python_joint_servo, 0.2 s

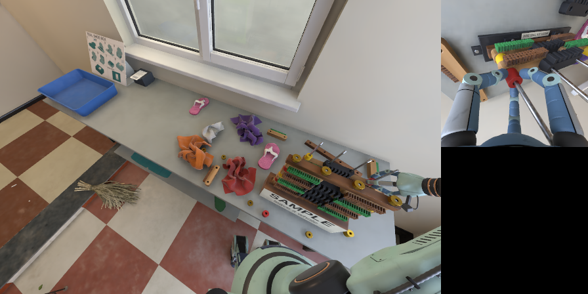R joints 59 48 87 46 57 -130, 369 -408 133, 39 33 -86, 66 55 51, 25, tips 0 -21 145, 17 9 146, -19 10 147. Torso joints 277. Base. Camera 41 220 774, 54 8 -84, 14 -99 0
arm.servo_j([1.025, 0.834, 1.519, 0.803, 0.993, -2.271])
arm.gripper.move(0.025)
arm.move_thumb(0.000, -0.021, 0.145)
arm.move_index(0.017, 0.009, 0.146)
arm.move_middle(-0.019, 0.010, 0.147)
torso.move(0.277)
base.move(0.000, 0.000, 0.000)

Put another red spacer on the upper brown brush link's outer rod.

arm.servo_j([1.022, 0.836, 1.521, 0.807, 0.989, -2.272])
arm.gripper.move(0.010)
arm.move_thumb(0.000, -0.019, 0.145)
arm.move_index(0.013, 0.007, 0.145)
arm.move_middle(-0.015, 0.007, 0.145)
